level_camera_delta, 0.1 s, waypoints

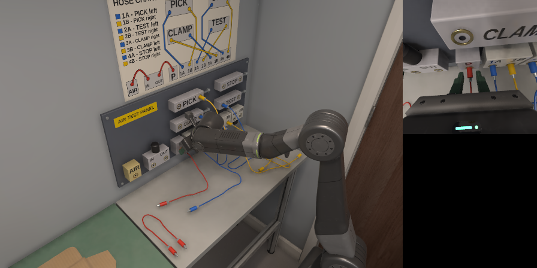R -65 677 865, -43 79 43, 71 0 70, 28. Base. Camera 804, 0 57 82, 100 0 0

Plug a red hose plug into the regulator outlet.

R520480470501486500500 B500500500
